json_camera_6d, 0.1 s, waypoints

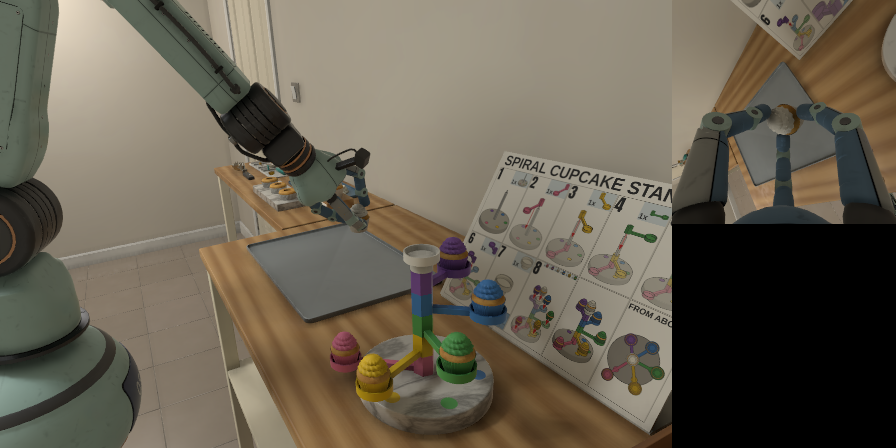R 33 -19 832, 58 51 64, -52 83 -19, 35, tips 0 -26 146, 22 13 147, -23 12 147. Base. Camera 1344, -8 -94 -33
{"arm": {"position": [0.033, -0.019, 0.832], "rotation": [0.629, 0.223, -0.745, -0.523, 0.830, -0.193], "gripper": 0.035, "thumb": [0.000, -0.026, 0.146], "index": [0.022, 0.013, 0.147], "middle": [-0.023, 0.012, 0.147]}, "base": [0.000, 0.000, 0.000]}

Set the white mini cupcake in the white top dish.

{"arm": {"position": [0.066, -0.017, 0.718], "rotation": [0.463, 0.271, -0.844, -0.604, 0.794, -0.077], "gripper": 0.020, "thumb": [0.000, -0.023, 0.145], "index": [0.017, 0.010, 0.145], "middle": [-0.017, 0.010, 0.145]}, "base": [0.000, 0.000, 0.000]}
